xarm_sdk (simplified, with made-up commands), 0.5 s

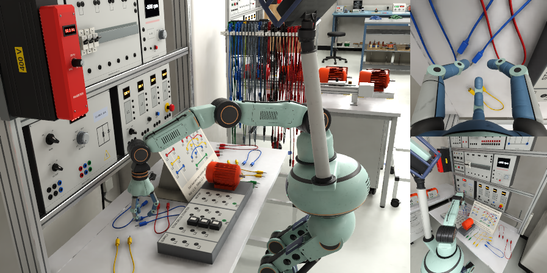R 516 451 57, 2 3 -100, -83 56 0, 38, tips 0 -28 147, 23 13 146, -23 13 147. Base. Camera -196 1634 881, 33 -87 -36, -94 -34 -3
arm.set_servo_cartesian([516.0, 451.3, 56.7, -180.0, 2.4, -123.8])
arm.set_gripper_position(228)
arm.move_thumb(0.0, -27.8, 146.6)
arm.move_index(23.3, 13.5, 146.5)
arm.move_middle(-22.7, 13.4, 146.5)
base.move(0.0, 0.0, 0.0)

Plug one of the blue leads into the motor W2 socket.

arm.set_servo_cartesian([518.6, 452.6, 51.7, -179.8, 2.9, -123.8])
arm.set_gripper_position(225)
arm.move_thumb(0.0, -30.7, 146.7)
arm.move_index(19.4, 11.3, 146.4)
arm.move_middle(-19.4, 11.2, 146.4)
base.move(-0.1, 0.0, 0.0)
